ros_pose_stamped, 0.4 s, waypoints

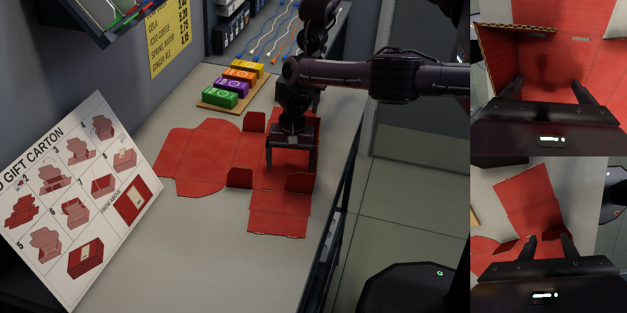R 451 -248 96, 3 2 -100, -89 46 -2, 49. L 516 -69 24, -1 -3 -100, 97 -23 -1, 98. Base. Camera 727 1039 891, -5 -80 -60, -100 6 -1
right_pose: {position: {x: 0.4506, y: -0.2485, z: 0.0963}, orientation: {x: -0.522, y: 0.853, z: -0.001, w: 0.016}}
right_gripper: {position: 0.0487}
left_pose: {position: {x: 0.5163, y: -0.0688, z: 0.0242}, orientation: {x: 0.785, y: 0.620, z: -0.015, w: 0.007}}
left_gripper: {position: 0.0978}
base: {forward: 0.0000, left: 0.0000, turn_left: 0.000}

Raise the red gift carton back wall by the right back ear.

right_pose: {position: {x: 0.5205, y: -0.2529, z: 0.0963}, orientation: {x: -0.273, y: 0.961, z: -0.006, w: 0.047}}
right_gripper: {position: 0.0357}
left_pose: {position: {x: 0.5150, y: -0.0888, z: 0.0342}, orientation: {x: 0.783, y: 0.618, z: -0.053, w: 0.038}}
base: {forward: 0.0000, left: 0.0000, turn_left: 0.001}
